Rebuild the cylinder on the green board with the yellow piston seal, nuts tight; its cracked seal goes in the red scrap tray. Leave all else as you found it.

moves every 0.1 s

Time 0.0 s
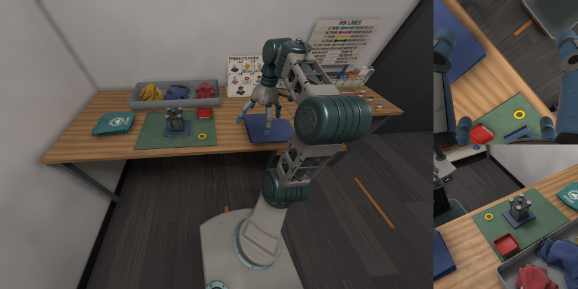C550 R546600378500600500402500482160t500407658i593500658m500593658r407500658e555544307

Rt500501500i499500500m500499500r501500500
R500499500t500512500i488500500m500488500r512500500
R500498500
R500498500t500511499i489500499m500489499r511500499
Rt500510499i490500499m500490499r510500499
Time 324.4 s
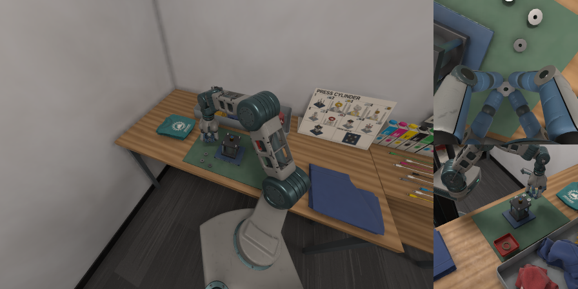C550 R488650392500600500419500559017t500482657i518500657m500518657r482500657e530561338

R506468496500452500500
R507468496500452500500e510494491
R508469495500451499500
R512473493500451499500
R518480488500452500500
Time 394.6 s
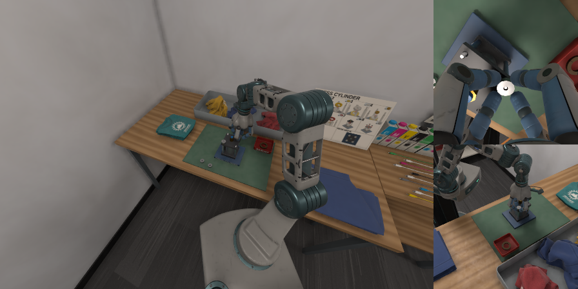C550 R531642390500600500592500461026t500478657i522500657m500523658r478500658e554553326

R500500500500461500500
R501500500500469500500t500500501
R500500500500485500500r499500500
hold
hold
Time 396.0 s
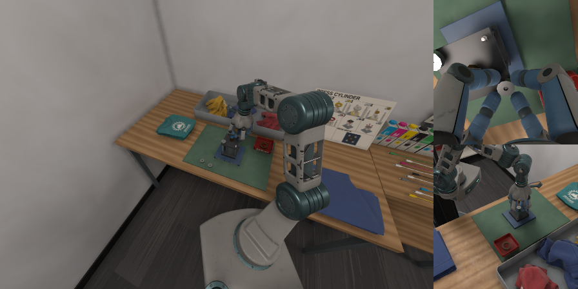C550 R531642390500600500600500502027t500477658i522500657m500523658r477500658e554553326

hold
Rt500506500i495500500m500494500r505500500
Rt500500499i500500499m500499499
Rt500512494i483500491m500482491r516500492
Rt500523487i468500480m500468479r531500480
Rt500526484i463500475m500463474r535500475
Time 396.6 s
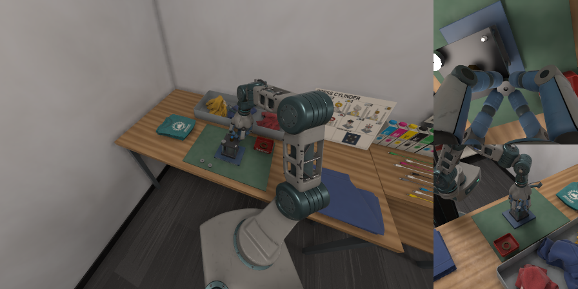C550 R531642390500600500600500502018t500481657i519500657m500518658r482500657e554553326

Rt500528483i461500472m500461471r538500472
R500499500500506500500t500528482i460500470m500460469r539500470
R500499500500517500500
R500499500500526500500
R500499500500529500500t500525484i463500474m500463473r535500474
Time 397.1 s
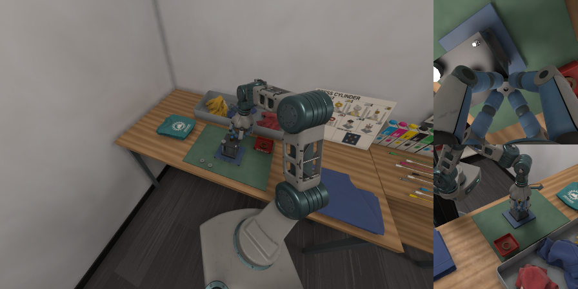C550 R531642390500600500598500480016t500482657i518500657m500518657r483500657e554553326

R500499500500530500500t500527482i460500470m500460469r538500470
R500499500500530500500
R500499500500530500500r538500471
R500499500500530500500t500527483e502501498
R500499500500524500500
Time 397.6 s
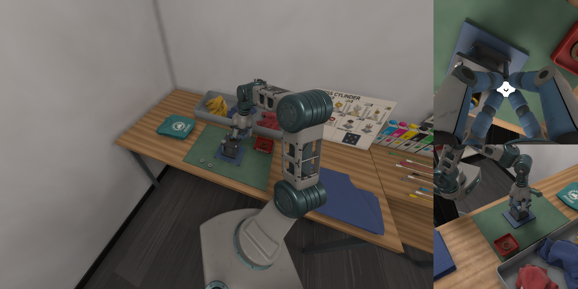C550 R531642390500600500574499433016t500483656i518500657m500518657r483500657e554553326

hold
R500499500500504500500
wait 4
R500498500
hold
hold
Rt500514493i478500488m500477487r521500488
Rt500499500i501500500m500499500r501500500
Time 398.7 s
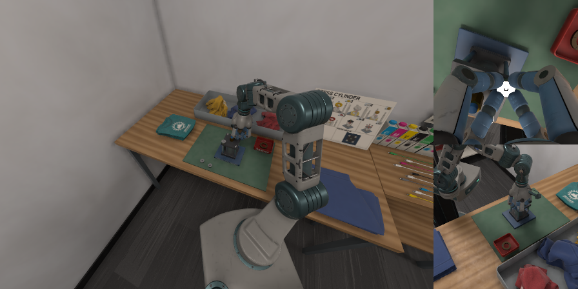C550 R531642390500600500568499426017t500482657i518500657m500518657r482500657e554553326

Rt500498500i502500500m500502500r498500500
Rt500496500i504500500m500504500r496500500
Rt500495499i505500499m500506499r495500499
Rt500494500i505500500m500506499r494500500
R500500499t500497500i503500500m500504499r496500500
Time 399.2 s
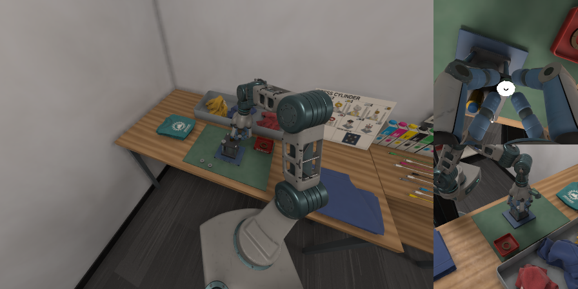C550 R531641390500600500567500425031t500475657i525500657m500525657r476500657e554553326

Rt500499501m500501500
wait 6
R500501500
hold
hold
hold
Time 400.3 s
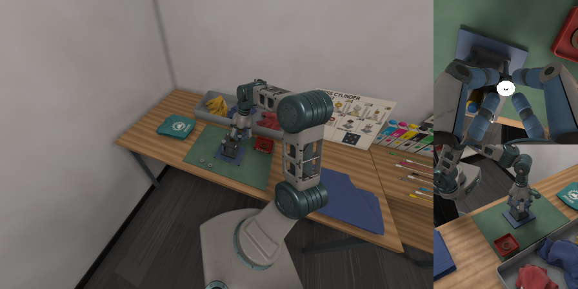C550 R531642390500600500567499425031t500475657i525500657m500525657r475500657e554553326

R500495500500481500500
R500490500500461500500
R500481500500453500500
R499474500500452500500
R491470497500452500500
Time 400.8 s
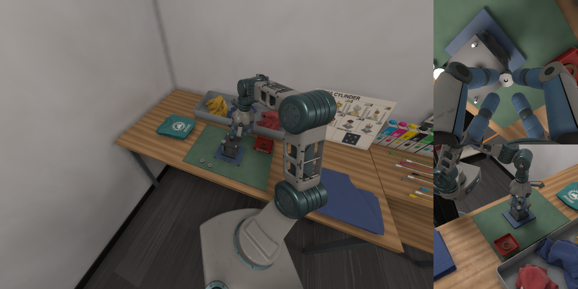C550 R531634390500600500598500479031t500475657i525500657m500525657r475500657e554551324

R482472493500452500500
R471484489500452500500
R464496486499452500500e489501498
R461502485499453500500e488504500
R461503485500453500500
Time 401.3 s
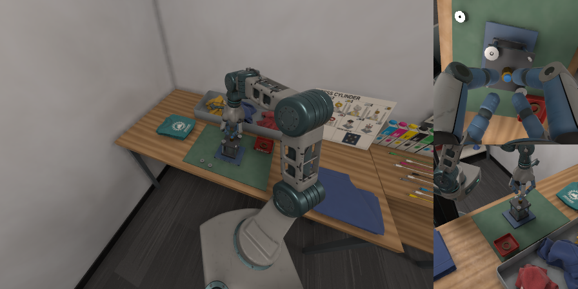C550 R516627384500600500578500562031t500475657i525500657m500525657r475500657e550551321

R460504485500452500500
R460504485500452500500
R461504485499453500500
R462504485500453500500
R462508486500453500500
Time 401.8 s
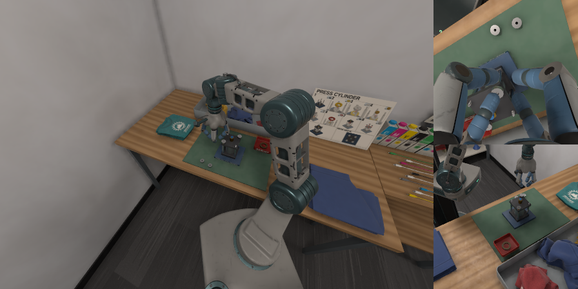C550 R494629376500600500501500600031t500475657i525500657m500525657r475500657e541551322

R464514487500452500500
R472524490499452501500
R480533492499453501500e486510507
R485538494500453500500e487514506
R487538495501453500500
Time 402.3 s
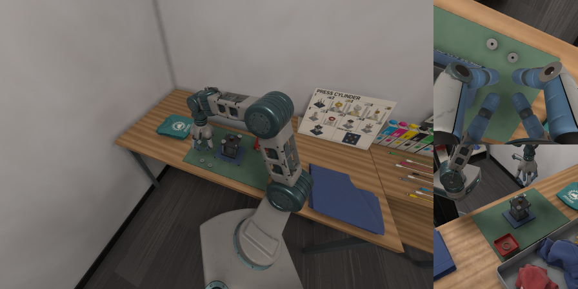C550 R481643371500600499423501564031t500475657i525500657m500525657r475500657e532556325

R489533496500452501500
R491526497500455501500
R496515498500472500500
hold
hold
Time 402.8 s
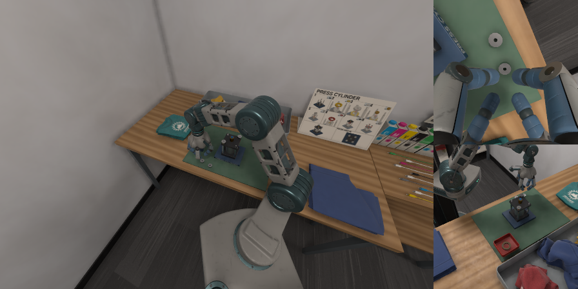C550 R477655369501600499400501509031t500475657i525500657m500525657r475500657e527559327

hold
hold
R500513500
R501526501
R501532501
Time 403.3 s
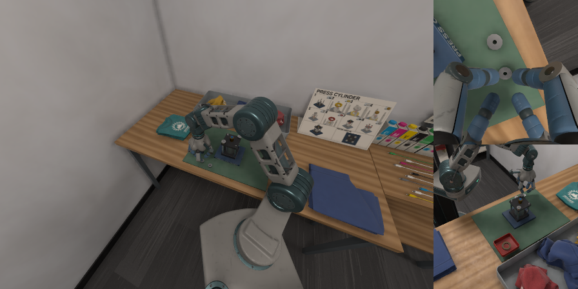C550 R477662369501600499400501510031t500475657i525500657m500525657r475500657e526561328

R500530500501500501500
R500523499
R501515499
R501510500500500500500
R500507500
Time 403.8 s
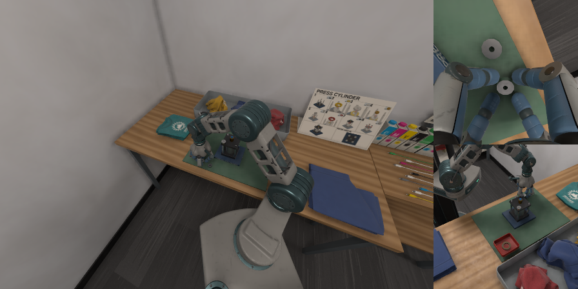C550 R477672369500600500400500510031t500475657i525500657m500525657r475500657e523565331

R499504500
hold
R500500500
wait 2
Rt500505500i496500500m500495500r504500500
hold
Rt500505500i496500500r504500500
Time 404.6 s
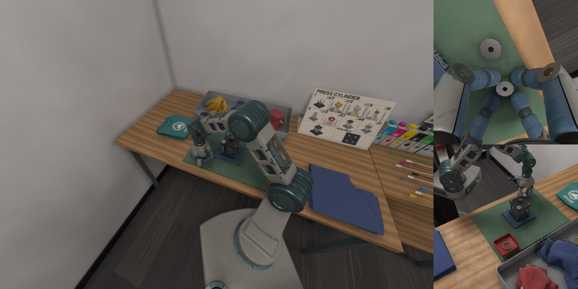C550 R477672369500600500400500510025t500478658i523500657m500522657r477500657e522565331

Rt500505500i496500500m500495500r504500500
Rt500505500i496500500m500495500r504500500
Rt500500499i496500500m500499500r504500500
Rt500502499i499500500m500498499r501500500
Rt500507497i493500497m500491496r507500497
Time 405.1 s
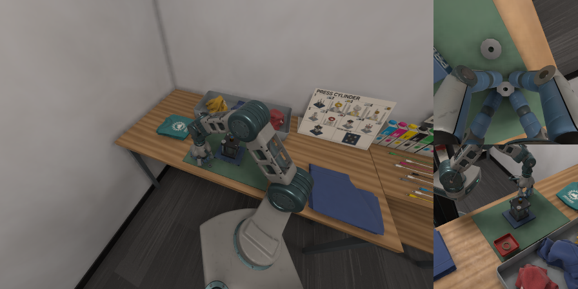C550 R477672369500600500400500510021t500480658i519500658m500520658r480500658e522565331

Rt500512495i487500493m500484492r514500493
Rt500514493i482500490m500480490r519500490
R500497500
R500492500i484500491r517500491
R500484500t500512494
